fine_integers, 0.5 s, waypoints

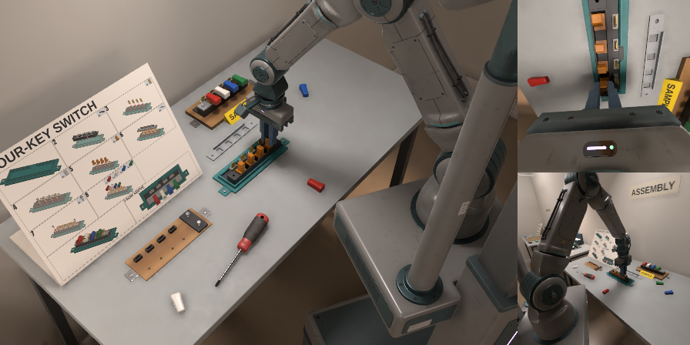R 418 284 60, 0 -1 -100, 87 50 0, 13. Base. Camera -538 646 1076, 63 -22 -75, -33 -95 1
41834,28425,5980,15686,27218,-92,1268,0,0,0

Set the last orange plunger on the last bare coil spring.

41848,28453,5404,15686,27216,-80,669,7,1,1
